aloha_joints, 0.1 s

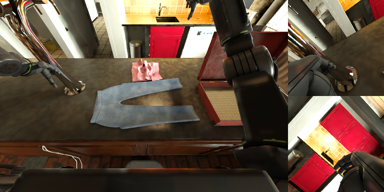R joints 92 20 -43 47 36 -59 17, 787 -233 427, 51 0 -86, 86 -1 51, 57, tips 13 4 104, 18 74 105, 3 74 105, -10 75 102, -23 76 91. L joints 1 109 -5 114 74 -49 60, 487 437 228, 8 -4 -100, -93 -37 -6, 81, tips 13 10 103, 18 -89 104, 3 -90 105, -11 -90 102, -24 -88 86. Torso joints 848. Base. Head 0 52. Camera 129 2 551, 61 0 -79, 0 -100 0
[0.010, 1.909, -0.081, 1.996, 1.289, -0.861, 1.041, 1.00, 0.013, 0.010, 0.103, 0.018, -0.089, 0.104, 0.003, -0.090, 0.105, -0.011, -0.090, 0.102, -0.024, -0.088, 0.086, 1.609, 0.347, -0.757, 0.823, 0.629, -1.026, 0.298, 0.71, 0.013, 0.004, 0.104, 0.018, 0.074, 0.105, 0.003, 0.074, 0.105, -0.010, 0.075, 0.102, -0.023, 0.076, 0.091, 0.848, 0.000, 0.000, 0.000, 0.001, 0.906]

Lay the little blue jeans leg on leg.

[0.207, 1.714, -0.304, 1.956, 1.178, -0.942, 1.073, 1.00, 0.013, 0.010, 0.103, 0.018, -0.089, 0.104, 0.003, -0.090, 0.105, -0.011, -0.090, 0.102, -0.024, -0.088, 0.086, 1.609, 0.346, -0.757, 0.818, 0.629, -1.023, 0.297, 0.71, 0.013, 0.004, 0.104, 0.018, 0.074, 0.105, 0.003, 0.073, 0.105, -0.011, 0.075, 0.102, -0.023, 0.076, 0.092, 0.848, 0.000, 0.000, 0.000, 0.001, 0.906]
